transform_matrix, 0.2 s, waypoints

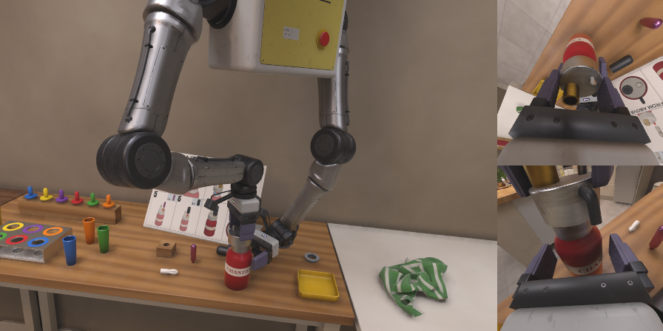R -13 65 85, -9 99 -8, 100 9 0, 88. L -15 85 176, 0 0 -100, 97 -25 0, 63. Base. Camera -625 607 606, 72 -63 -29, -64 -77 7
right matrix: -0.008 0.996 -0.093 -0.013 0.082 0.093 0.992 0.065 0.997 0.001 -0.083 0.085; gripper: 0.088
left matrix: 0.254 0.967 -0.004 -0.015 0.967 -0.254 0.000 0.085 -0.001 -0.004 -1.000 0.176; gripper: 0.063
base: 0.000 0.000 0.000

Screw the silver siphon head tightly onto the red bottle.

right matrix: -0.008 0.996 -0.089 -0.014 0.083 0.090 0.992 0.077 0.996 0.000 -0.084 0.083
left matrix: 0.253 0.968 0.000 -0.015 0.968 -0.253 -0.001 0.085 -0.001 0.001 -1.000 0.172; gripper: 0.053
